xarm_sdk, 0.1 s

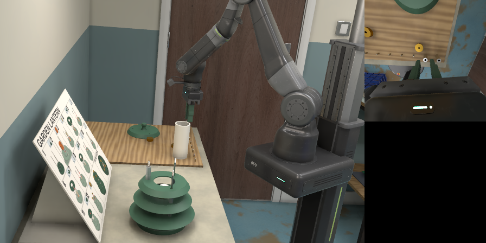R 203 -434 892, 0 1 -100, -37 -93 -1, 24. Base. Camera 1223 917 1478, -56 -76 -34, -82 56 9
arm.set_servo_cartesian([203.1, -434.0, 892.4, -179.3, 0.1, -21.7])
arm.set_gripper_position(188)
base.move(0.0, 0.0, 0.0)

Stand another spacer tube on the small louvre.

arm.set_servo_cartesian([202.8, -435.5, 885.7, -179.6, 0.2, -21.9])
base.move(-0.1, 0.2, 0.0)
